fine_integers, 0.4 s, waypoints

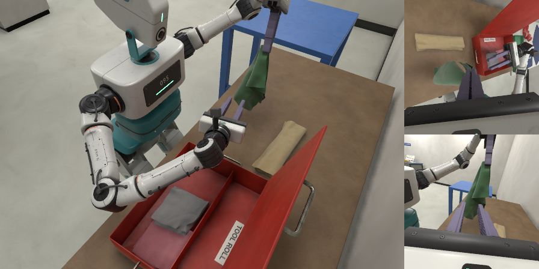R 433 22 290, -23 96 -18, 97 23 0, 33. L 436 200 400, 15 -53 -84, 4 -84 54, 3. Base. Camera 711 -583 904, -36 54 -76, 82 57 1
43250,2239,29048,-11509,-14504,-9594,3254,43638,19997,39994,25715,1037,1808,261,0,0,0

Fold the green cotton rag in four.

43203,3087,29315,-11556,-14416,-9651,3254,43752,19936,40088,25717,1054,1804,0,1,-1,5
